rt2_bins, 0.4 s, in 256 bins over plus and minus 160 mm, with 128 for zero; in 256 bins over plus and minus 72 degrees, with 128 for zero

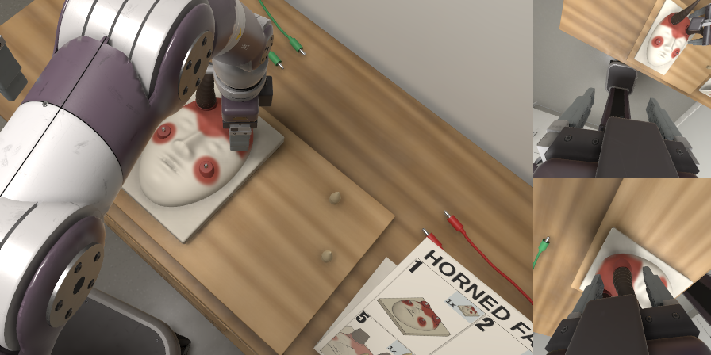R 531 -187 103, 0 0 -100, -89 -45 0, 72. L 349 39 364, 0 0 -100, 0 -100 0, 94. Base. Camera 194 -343 857, 34 10 -94, 42 -91 6

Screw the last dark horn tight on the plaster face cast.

0 128 128 128 128 128 48 60 128 128 128 128 128 128 0 128 128 128
